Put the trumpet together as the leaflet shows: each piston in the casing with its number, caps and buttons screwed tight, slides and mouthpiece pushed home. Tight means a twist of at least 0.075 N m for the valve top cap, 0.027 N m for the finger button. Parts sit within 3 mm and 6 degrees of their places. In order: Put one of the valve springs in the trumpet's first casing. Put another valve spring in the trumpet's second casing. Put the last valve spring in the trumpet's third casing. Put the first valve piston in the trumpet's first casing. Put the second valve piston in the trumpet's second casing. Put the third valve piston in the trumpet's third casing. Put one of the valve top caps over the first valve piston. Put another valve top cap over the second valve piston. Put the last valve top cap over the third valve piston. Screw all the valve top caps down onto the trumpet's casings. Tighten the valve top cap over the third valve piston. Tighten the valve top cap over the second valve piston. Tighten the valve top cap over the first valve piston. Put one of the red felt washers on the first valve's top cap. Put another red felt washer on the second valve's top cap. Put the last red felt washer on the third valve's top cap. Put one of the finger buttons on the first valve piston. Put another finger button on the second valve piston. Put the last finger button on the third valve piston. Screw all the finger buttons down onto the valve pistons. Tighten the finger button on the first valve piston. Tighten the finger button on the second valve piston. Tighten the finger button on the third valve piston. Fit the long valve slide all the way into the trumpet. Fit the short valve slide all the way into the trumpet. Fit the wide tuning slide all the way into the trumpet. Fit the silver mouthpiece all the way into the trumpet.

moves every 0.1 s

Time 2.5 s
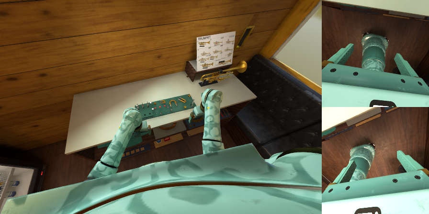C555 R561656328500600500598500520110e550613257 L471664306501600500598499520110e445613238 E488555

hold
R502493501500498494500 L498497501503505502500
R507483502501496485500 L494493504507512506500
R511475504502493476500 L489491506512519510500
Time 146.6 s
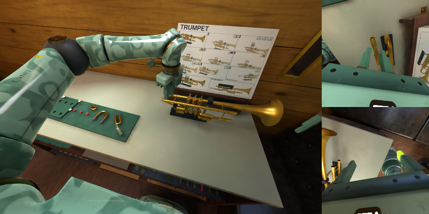C548 R607574273500600500526500403110e638540210 L508591340501600501567498574025e438534318 E515548

L435516502
L435516503499499501500
L435516502499498501500
L435517502
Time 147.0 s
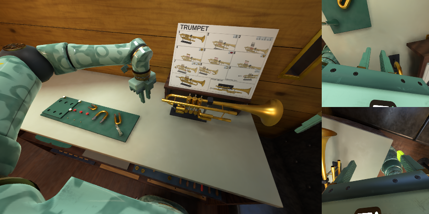C548 R607574273500600500526500403110e637540210 L484597342501600501566499575025e413537313 E515548

L436516502500499500500
L436515502500499500500
L437515502
L436516503500499501500
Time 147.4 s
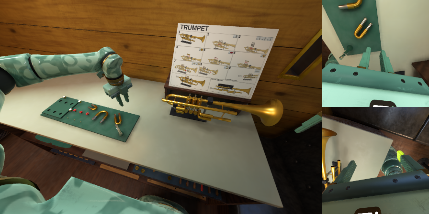C548 R607574273500600500526500403110e637540210 L457603344501600501565498576025e393540301 E515548

L436516503500498501500
L436515503
L437515502500499500500
L438515502
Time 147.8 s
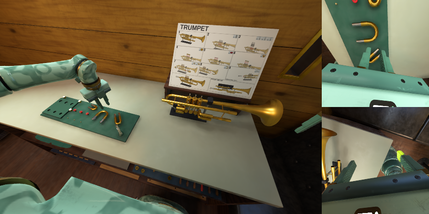C548 R607574273500600500526500403110e637540210 L429610345501600501564498577025e381542288 E515548

L438514502500499501500
L438515503500498501500
L449516502
L467518501
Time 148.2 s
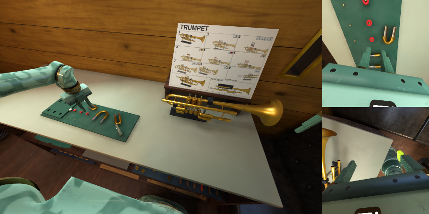C548 R607574273500600500526500403110e637540210 L403617347501600501562499578025e375543280 E515548

L485514501
L495506501
L500501500
hold
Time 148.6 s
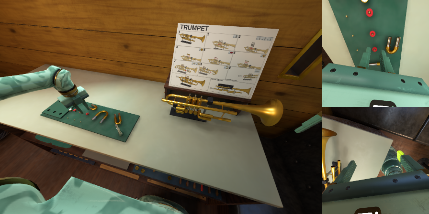C548 R607574273500600500526500403110e637540210 L396622347501600501562499578025e375544280 E515548

hold
hold
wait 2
L501500500
hold
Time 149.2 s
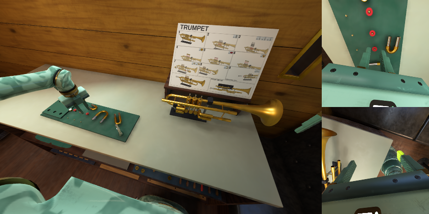C548 R607574273500600500526500403110e637540210 L397622347500600501562499578025e375544280 E515548

hold
L500499499
L500500499
L500506498
L499512498
L499513499
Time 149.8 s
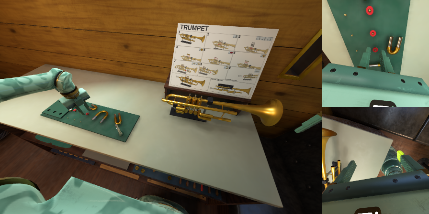C548 R607574273500600500526500403110e637540210 L397625347500600501562499578025e375545281 E515548

L499511499
L499506499
L500501500500500500485
hold
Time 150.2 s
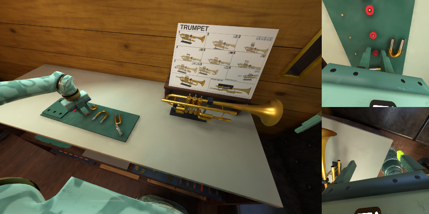C548 R607574273500600500526500403110e637540210 L396628347500600501562499578023e376546281 E515548

hold
L500500499
L500499499
L501491499501500500496
L505483500
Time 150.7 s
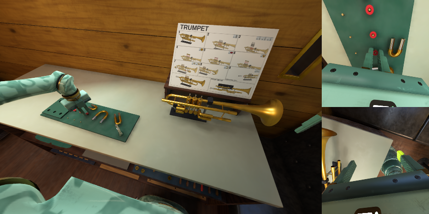C548 R607574273500600500526500403110e637540210 L397627347500600501562499578013e376545281 E515548

L521481499500500500500
L540481498
L554481497
L561481497499499500500
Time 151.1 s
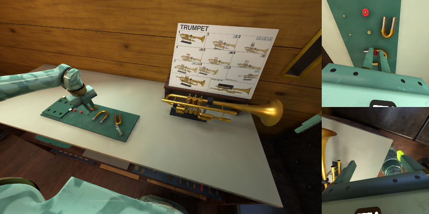C548 R607574273500600500526500403110e637540210 L412618346500600502562499578013e377544283 E515548

L564481497
L563481497e521494527
L562480496
L563480496
